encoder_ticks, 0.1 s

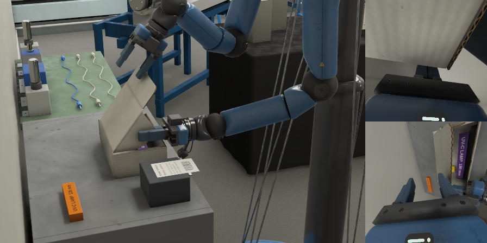R joints -38 20 110 -18 -95 -67, 554 61 1176, 61 7 -79, -78 -10 -61, 60. L joints -15 -12 84 -129 -33 134, 539 190 1022, 98 17 5, -17 98 -3, 6. Torso joints 845. Base. Camera 639 1623 1701, -14 -90 -41, -99 16 -2
1621,2272,3296,1840,963,1283,60,1878,1908,3000,581,1676,3577,6,845,0,0,2048

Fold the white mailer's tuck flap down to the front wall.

1619,2267,3298,1840,963,1286,60,1877,1909,2998,578,1672,3581,4,845,0,0,2048
